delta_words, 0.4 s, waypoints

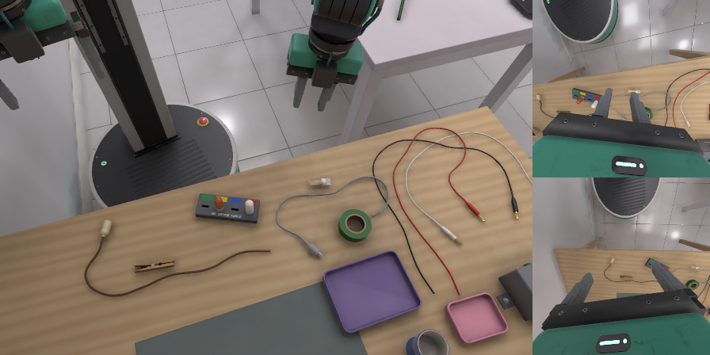R -291 383 370, 0 100 0, 87 0 49, 110. L 82 506 449, -13 99 -3, 99 12 -7, 34. Camera 684, 1 87 50, 100 -1 0

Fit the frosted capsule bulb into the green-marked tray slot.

R right 0 tipaway 0 L left 57 down 39 near 73 tipnear 10 cw 38 tipleft 6
